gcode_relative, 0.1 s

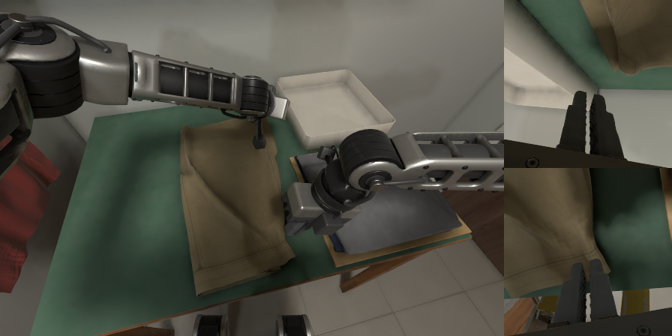R 285 -82 858, -4 30 -95, 12 -94 -31, 6. L 608 -50 886, 69 -25 -68, 34 94 0, 6. Base. Head 0 53. Camera 115 0 1274, 61 0 -79, 0 -100 0

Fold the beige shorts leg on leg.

T1 G91 G1 X-0.4 Y-1.6 Z0.0 A0.7 B0.2 C0.3 S8.1
T2 G91 G1 X3.4 Y1.9 Z-1.1 A0.0 B0.0 C0.5 S8.0
